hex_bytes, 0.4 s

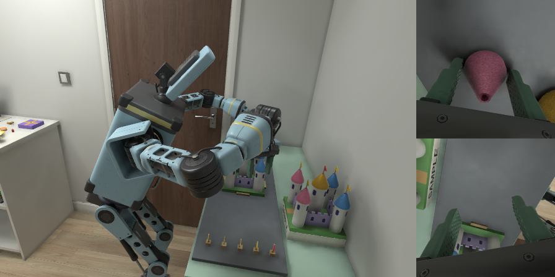R 203 460 781, 0 100 1, -92 1 -39, 64. L 296 677 1464, 0 100 0, -62 0 -79, 56. Base. Camera 1570, 2 40 92, 100 -5 0

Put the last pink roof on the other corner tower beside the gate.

8008008008008008006AC7FC7FE8257FF7F9813907800800800
